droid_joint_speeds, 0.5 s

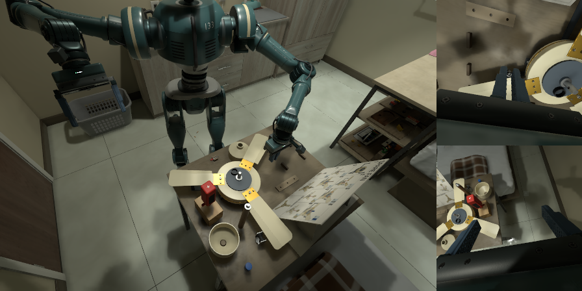R joints -17 108 32 121 -85 54 25, 473 -301 1238, 64 22 -74, 33 -94 1, 110. L joints 58 47 -70 89 -112 86 59, 489 274 922, 0 1 -100, 34 -94 -1, 10. Torso joints 495. Base. Camera 932 -88 1607, -62 16 -77, 21 98 4

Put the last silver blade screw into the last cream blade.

[0.00, 0.00, 0.00, 0.00, 0.00, 0.00, 0.00, 0.00, -0.12, -0.32, -0.12, 0.09, -0.22, -0.02, 0.42, 1.00, 0.000, 0.000, 0.000, 0.000]
